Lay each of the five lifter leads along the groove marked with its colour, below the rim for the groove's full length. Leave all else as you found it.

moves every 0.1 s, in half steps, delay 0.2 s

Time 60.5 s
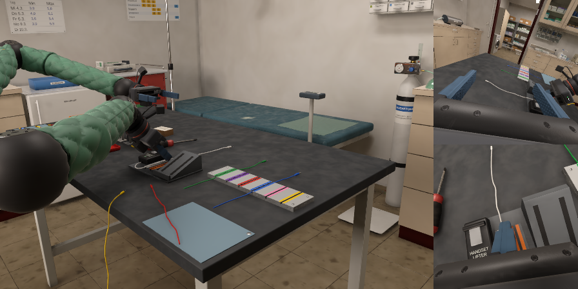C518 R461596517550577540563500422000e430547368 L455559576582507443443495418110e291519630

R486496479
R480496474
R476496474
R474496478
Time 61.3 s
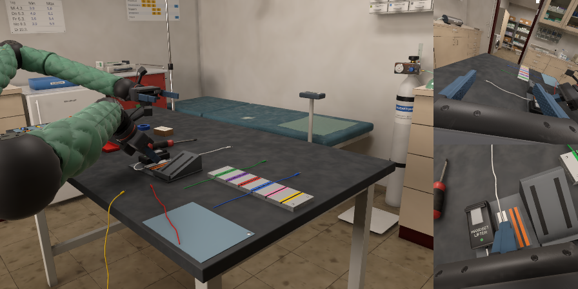C518 R452596511550577540563500422000e429547362 L455559576582507443443495418110e291519630

R472496478
R472498480e499498494
R475498482e499496494
R479494484500498500500
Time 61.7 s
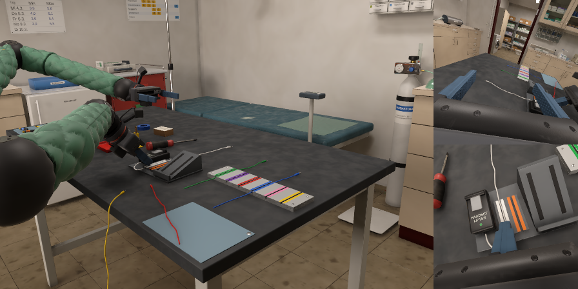C518 R446596506550577540563500422000e428547358 L455559576582507443443495418110e291519631

R489482485500490500500
R499468486500482500500
R507474485502472500500
R511486485504464500500
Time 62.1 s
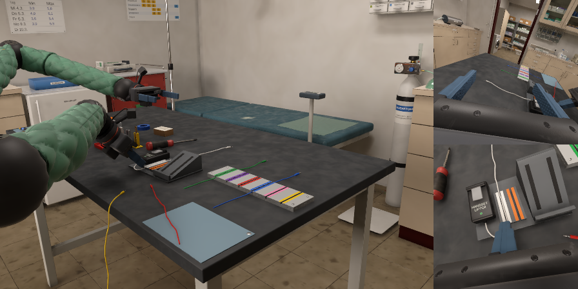C518 R443594503548577543567500425000e427545353 L455559576582507443443495418110e291519631

R511494485504460500500
R511494485504460500500e490510457
R509494485504460500500e491512467
R511494483504460498500
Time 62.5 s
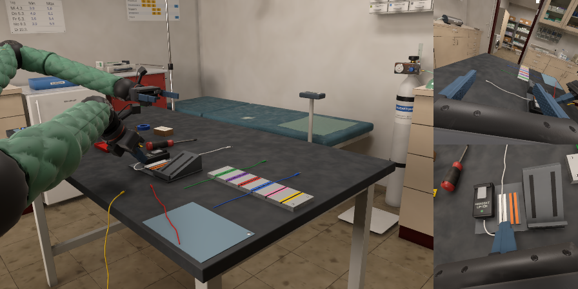C518 R446592501535576555583501444000e424547343 L455559576582507443443495418110e291519630

R509494485504460498500
R509496485502460500500
R509494485502460500500
R507494483504458500500
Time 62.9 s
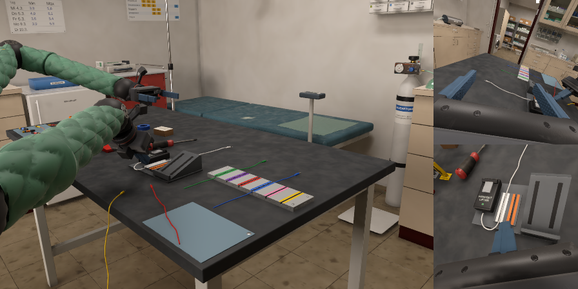C518 R448591498519574564595502470000e422551336 L455559576582507443443495418110e291519631

R507496483504458500500
R509496485504460500500
R509494485504460500500
R507494485502460500500
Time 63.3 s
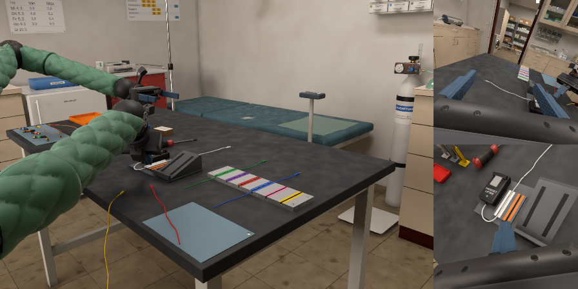C518 R450591495501573568600502496000e422558334 L455559576582507443443495418110e291519631

R507494485502460498500
R507496485504460498500
R510496481504460500500
R510496481502460500500
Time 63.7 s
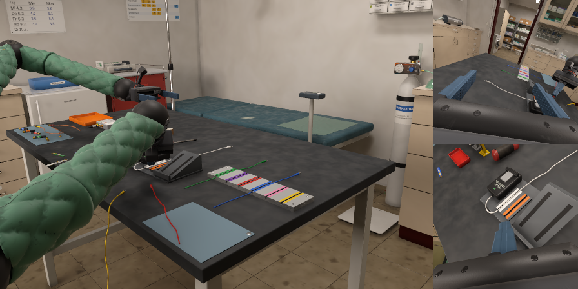C518 R452590491479572566596502528000e422569337 L455559576582507443443495418110e291519630

R509494483502460500500
R509494483502460500500
R510496481504462500500
R509494483504466500500
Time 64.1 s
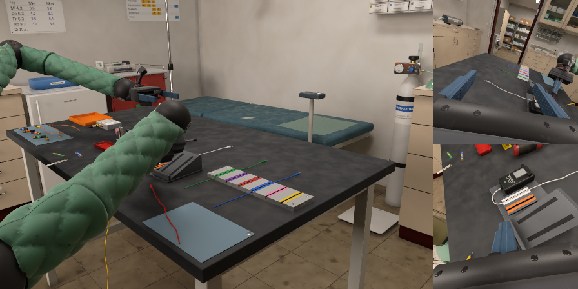C518 R454590488463571560586501551000e423573341 L455559576582507443443495418110e291519630

R505494486502476500500
R500496494
hold
hold
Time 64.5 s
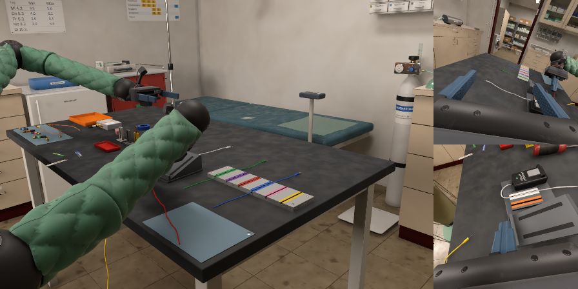C518 R457589485449569551571500571000e425575347 L455559576582507443443495418110e291519630

R497498516498502498532
R495498536496502496500
R491498559495500494500e515474557
R490500573493500491500e518474576
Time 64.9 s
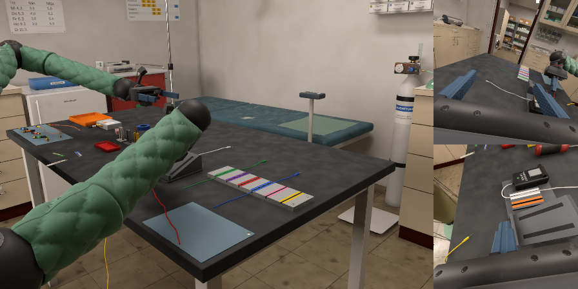C518 R457589487450570551571500570000e426574351 L455559576582507443443495418110e290519630

R489500581491500491500e517478588
R491500580493500491500e513476583
R491500580493500491500e511476587
R490504573493502491500e507482581
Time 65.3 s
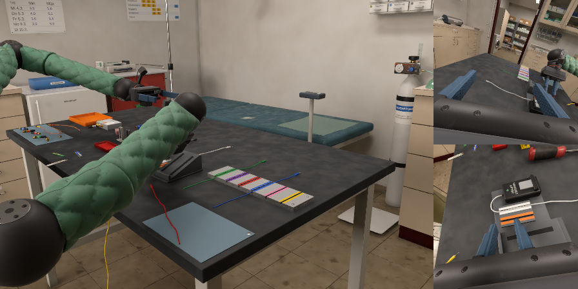C518 R455590502453575546571501571032e429568365 L455559576582507443443495418110e291519631

R492512548
R494520522498500496500
R500522502
R498518500 L498496496
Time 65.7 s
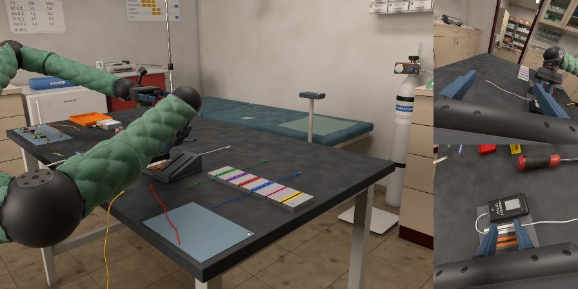C518 R454593515457579543571501570032e430566375 L455559576582507443443495418110e291519630

R498516500 L498496498
R498514500
R500510498
R500510494
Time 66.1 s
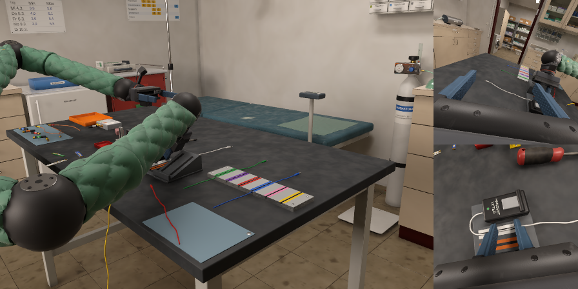C518 R454597516457579543571500570032e430568376 L455559576582507443443495418110e290519630

R498510498
R496512500
R498512500 L498498500
R498510498
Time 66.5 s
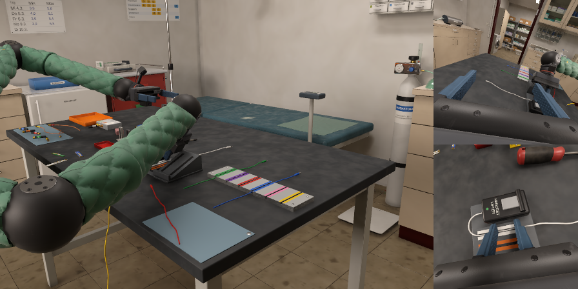C518 R454597516457579544571500570032e430568375 L455559576582507443443495418110e291519631

R500502496 L498496500
R500494496
R500484496
R498472498
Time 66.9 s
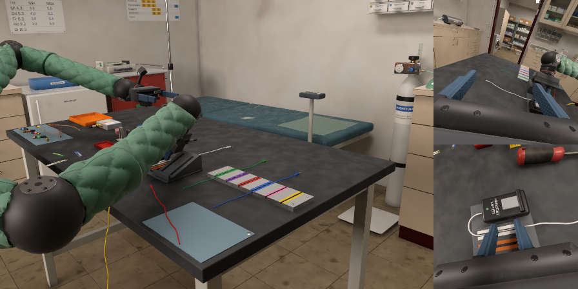C518 R454597516457579544571500570032e430568375 L455559576582507443443495418110e291519631

R496456498
R498446496
R511458485502500500500
R527480470502500502500
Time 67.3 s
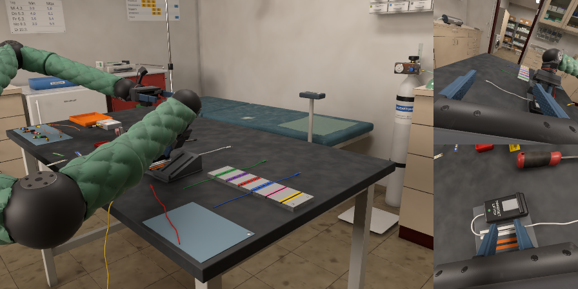C518 R455591516457579543571500570032e431564376 L455559576582507443443495418110e291519630

R546492452504500504500
R559488439506500504500
R564488431506500504500
R562488435504500504500
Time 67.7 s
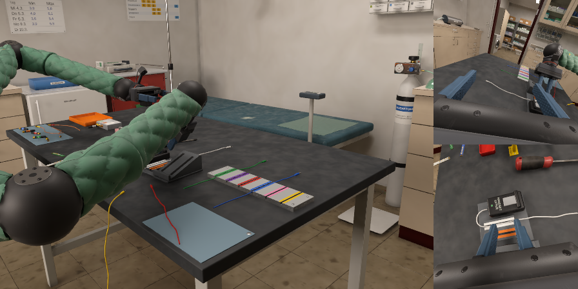C518 R462587508456578545571500570032e430565371 L455559576582507443443495418110e291519631

R553490446504500504500
R537490461
R518494477
L496496498
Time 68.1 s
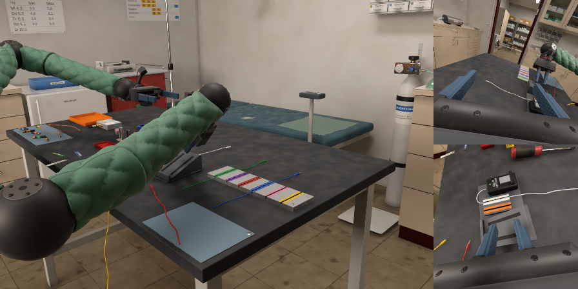C518 R474585496453575547571500570032e430566366 L455559576582507443443495418110e290519631

hold
hold
R479502510500500500468
R460508523498500498500e501500512
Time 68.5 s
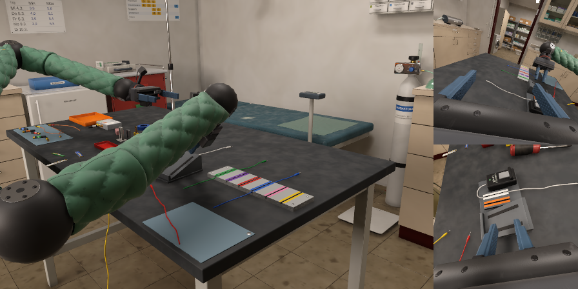C518 R475585494453575547571500570032e430565366 L455559576582507443443495418110e290519630

R437514537
R424514542496500496500
R429518538 L498496498
R448510528498500498500
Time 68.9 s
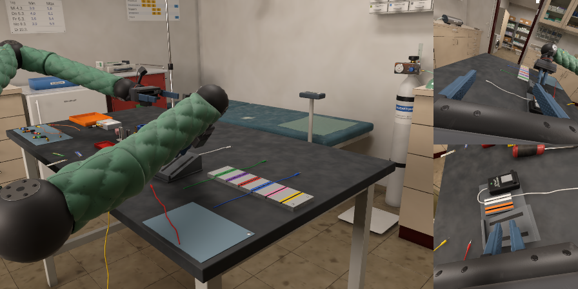C518 R466587500454576546571500570000e430566366 L455559576582507443443495418110e290519630

R471504516
hold
hold
hold
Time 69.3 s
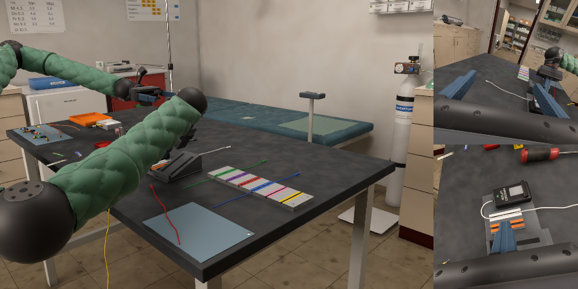C518 R457590506455577545571500570000e430566367 L455559576582507443443495418110e291519631

R496496480500510500522
R495496461500518498500
R495496439500526498500
R494494433500530500500
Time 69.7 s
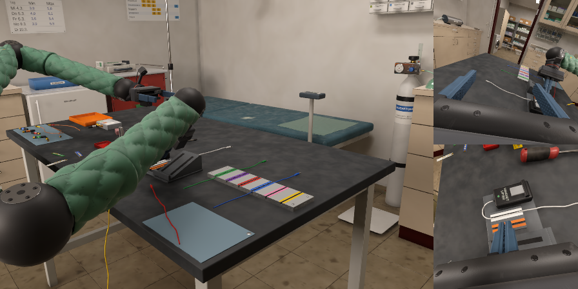C518 R457590503457577547574500567012e429567365 L455559576582507443443495418110e291519630

R496496427500534500500
R496496429498534500500
R496496429498534500500e475488416
R494494429500534500500e473486419
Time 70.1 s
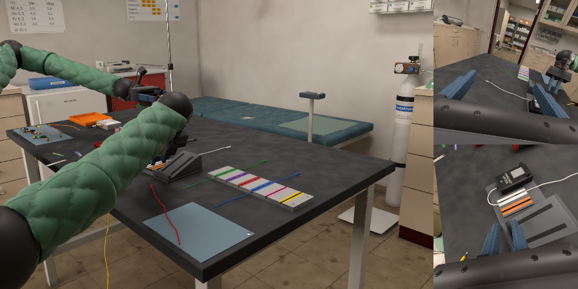C518 R456590488471578556589500546022e424566342 L455559576582507443443495418110e290519631

R494494425500534500500e469486417
R496496427500532500500
R495498437498528500500
R496494452498522500500
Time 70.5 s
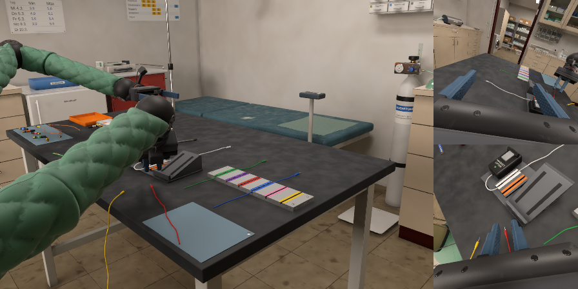C518 R455589473485578561597500523022e417562323 L455559576582507443443495418110e291519631

R496496472500514500500
L498498500
hold
hold
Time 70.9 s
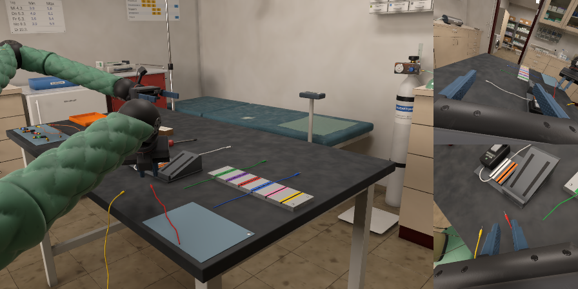C518 R455589467492578562599500512022e413560316 L455559576582507443443495418110e291519631

R497506516
R493516532
R492532544
R492542544
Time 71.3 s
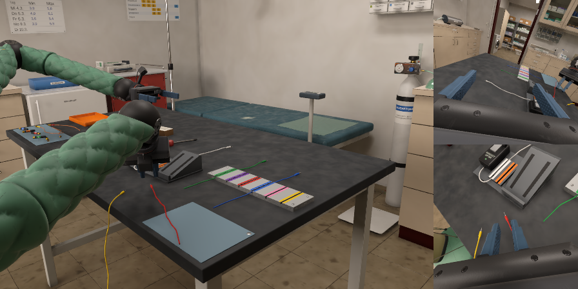C518 R455590469492578562599500513022e414561317 L455559576582507443443495418110e291519631

R494544530
R497534510
R498518498
hold
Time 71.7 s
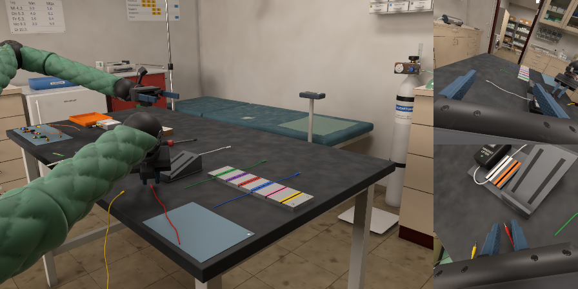C518 R454600476492578562599500513022e417566323 L455559576582507443443495418110e291519630

L498496498
hold
R498500500500500500478
R498498500
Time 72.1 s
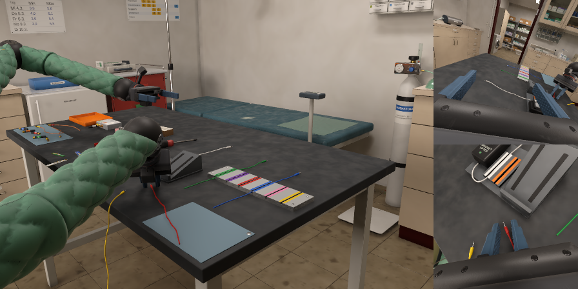C518 R454600476492578562599500513022e417566323 L455559576582507443443495418110e291519631

R498496500
hold
R498492498
R498476498500502500500e503484506
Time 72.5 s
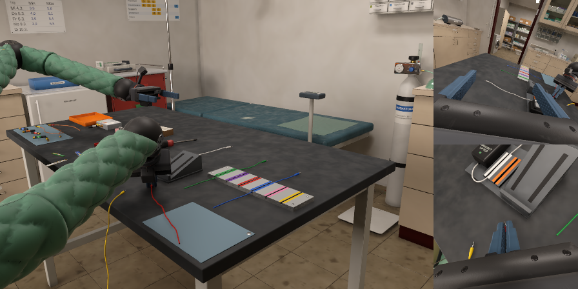C518 R454600476492578562599500513005e417566323 L455559576582507443443495418110e291519631

R498454498500506500500 L496496498
R500426498500512498500
R504406496500518498500
R519390492500524500500
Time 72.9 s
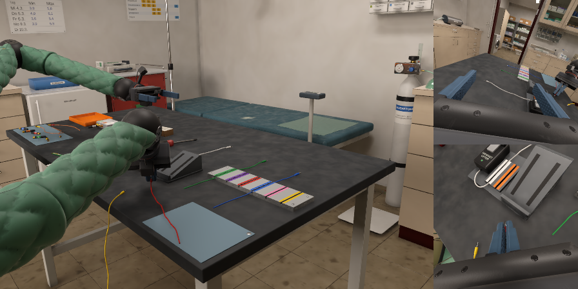C518 R454592476495578562600500508005e417560323 L455559576582507443443495418110e291519631

R531392485500530500500
R546398480502534500500e494430500
R556400477502536498500e492426501
R562402473502536498500
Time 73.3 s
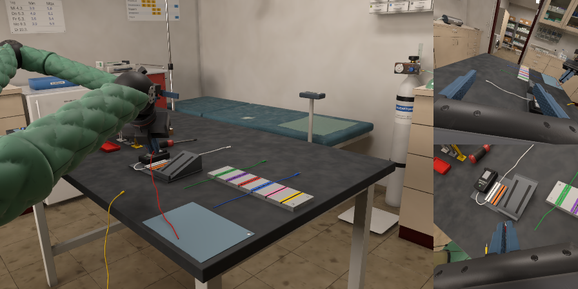C518 R461571474508578562599500488005e415545321 L455559576582507443443495418110e291519631

R565402471502538498500
R565410469500538500500
R571414470500540500500
R575424468502540498500
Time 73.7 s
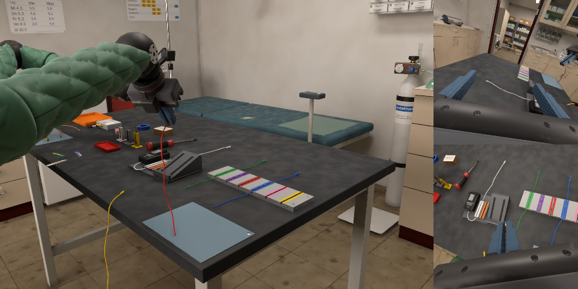C518 R474552468524578558593500462005e413531321 L455559576582507443443495418110e291519631

R575434466502540498500
R577442464500540498500
R575452468500538498500e498454526
R562462473500532498500
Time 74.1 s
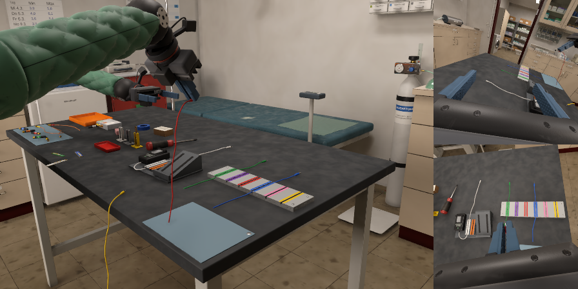C518 R488539462538577551580501440005e411523323 L455559576582507443443495418110e291519631

R546470478500526498500
R523484486
R507490493500506498500
hold
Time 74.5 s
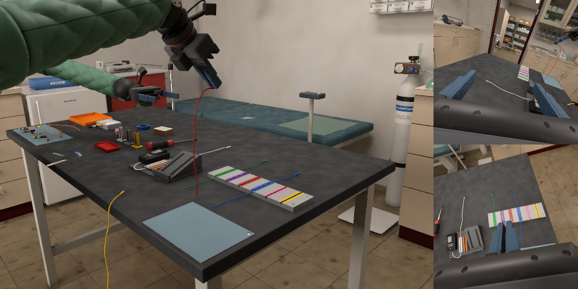C518 R501532457548577542565500424005e410514326 L455559576582507443443495418110e291519631

hold
hold
hold
hold
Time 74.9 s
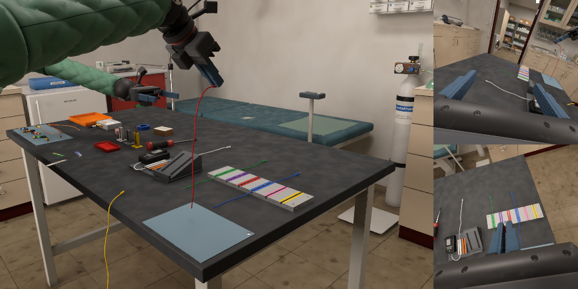C518 R501532457549576542565500424005e410513326 L455559576582507443443495418110e291519631

hold
hold
hold
hold
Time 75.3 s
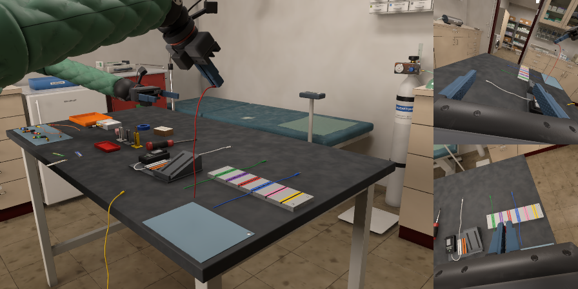C518 R501532457549576542565500424005e410514326 L455559576582507443443495418110e291519631

hold
R513508511
R528520526
R547534544502500498500
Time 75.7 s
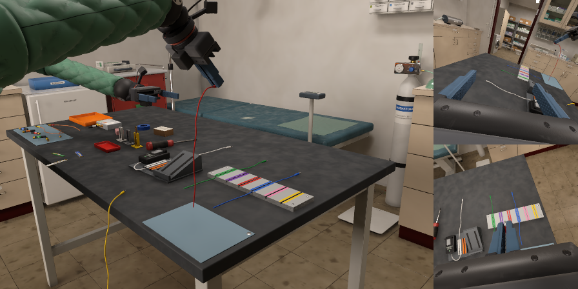C518 R502533457549576542565500424005e411514327 L455559576582507443443495418110e291519631

R560540555
R567548562
R567546562502500496500
R565548562
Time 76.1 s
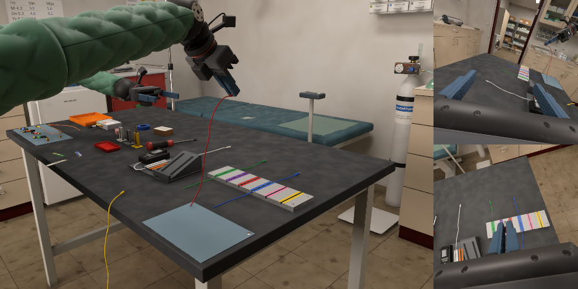C518 R512540467549576542565500424005e416518336 L455559576582507443443495418110e291519631

R567550562502500496500
R565554560
R561560557502500496500
R556568551
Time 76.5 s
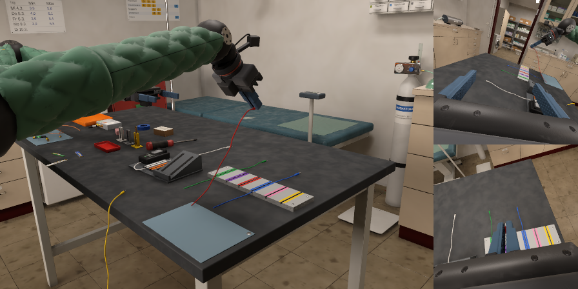C518 R527551480550575543566500424005e423525353 L455559576582507443443495418110e290519630

R552574546
R545582540502502498500
R537588533
R532592527
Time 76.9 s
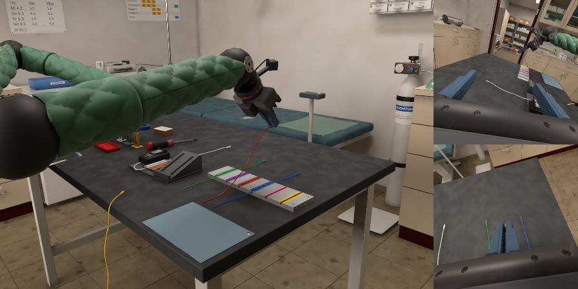C518 R540569492551574544566500424005e429538372 L455559576582507443443495418110e290519630

R530594527502502496500
R532580525503508492500
R534568521505518490500
R538548521507526489500
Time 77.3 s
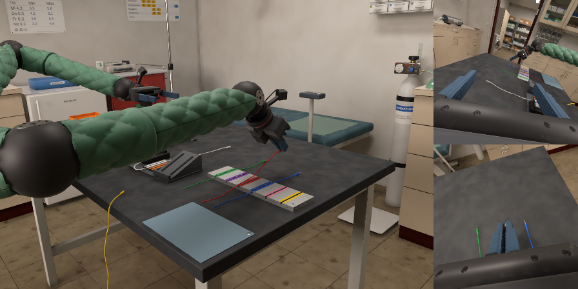C518 R548589497553572544564500423005e431549381 L455559576582507443443495418110e290519630

R541536517509530485500
R537522515509530485500e496510570
R529514512509526487500e495508564
R516502505505516490500e498510550
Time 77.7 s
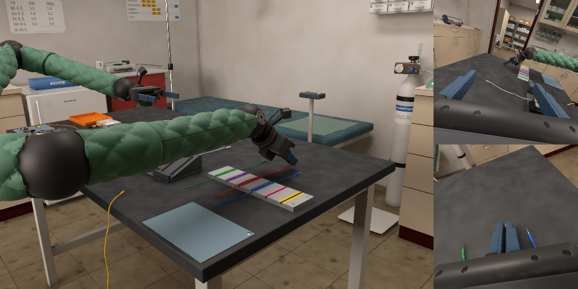C518 R555597501565566537550500413005e431552389 L455559576582507443443495418110e290519630

R504498500502508496500e497516532 Le516498503
hold
hold
R496498498
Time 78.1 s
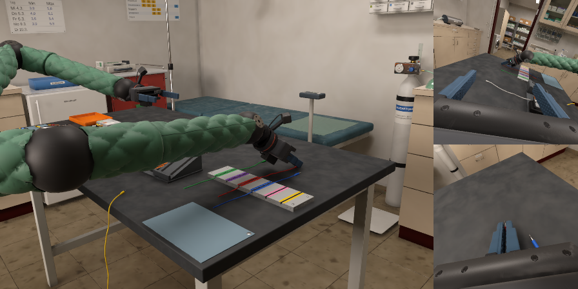C518 R559599503572561532541500409005e430552395 L455559576582507443443495418110e290518630

hold
hold
R494494498
hold
hold
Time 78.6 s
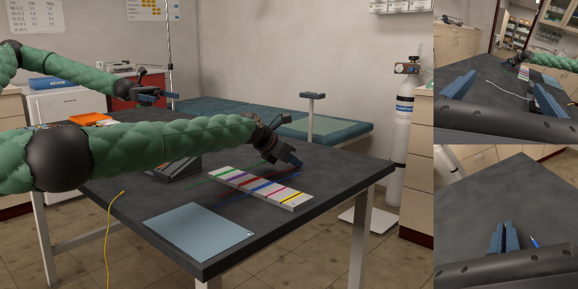C518 R559599503572561532541500409005e430552394 L455559576582507443443495418110e290518630

hold
R498496498500500500540
hold
R496496498
hold
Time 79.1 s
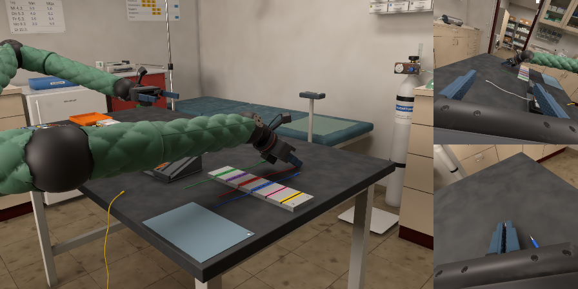C518 R559599503572562532541500409008e430552394 L455559576582507443443495418110e291518630

hold
hold
R496492498
R496480498
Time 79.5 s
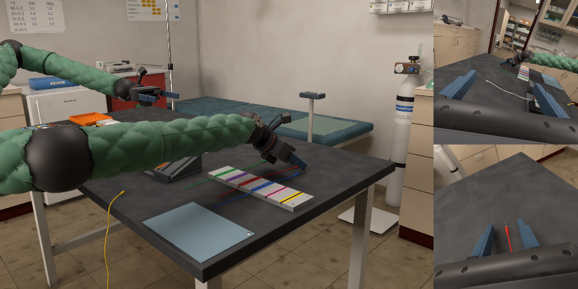C518 R559599503572562532541500409045e430552394 L455559576582507443443495418110e291518630

R494466496
R479452484498500502500
R463446467498500506500
R442452449497502508500
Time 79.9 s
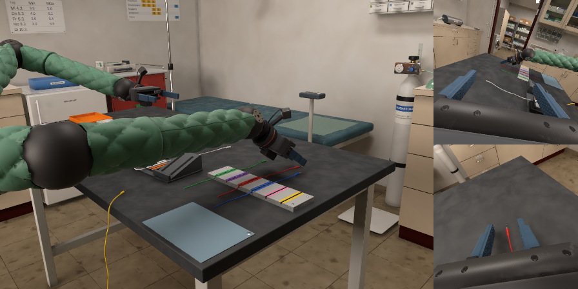C518 R557594502572562532541500409045e430548392 L455559576582507443443495418110e290518630

R429470436495502510500
R421478431495502512500
R421480431495502514500
R423478433495502514500
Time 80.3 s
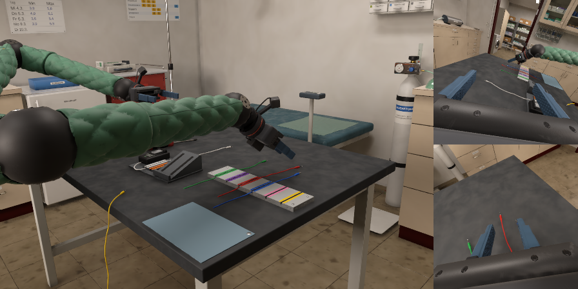C518 R546587492569566529540500408045e430541378 L455559576582507443443495418110e290518630

R427480438495502512500e487472437
R438484447495502510500e488476451
R453486460497500508500e493486469
R474494478498500506500
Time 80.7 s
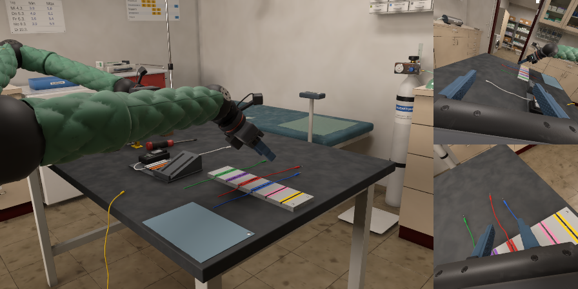C518 R530583478563573526538500407045e426532357 L455559576582507443443495418110e291518630

R491496491
hold
R498496498
R496498500500500500460
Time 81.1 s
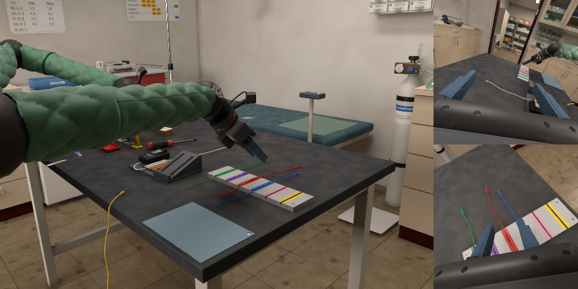C518 R527582475562575525538500407045e425531354 L455559576582507443443495418110e291518630

R498512506500500500460
R501532516500500500460
R502552526500500500472
R500558528
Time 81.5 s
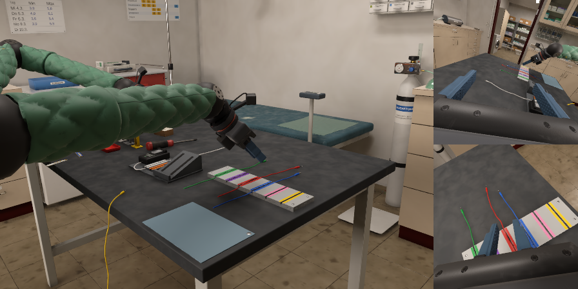C518 R527586477561575525538500407007e426533356 L455559576582507443443495418110e291518630

R497552516
R494532498
R485514485
R478502476
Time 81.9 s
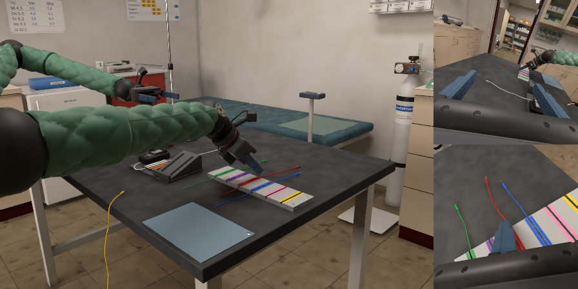C518 R527597480561575525538500407000e427538359 L455559576582507443443495418110e291518630

R474498474
R476498472
R478498474500500500500e496498482
R478498472
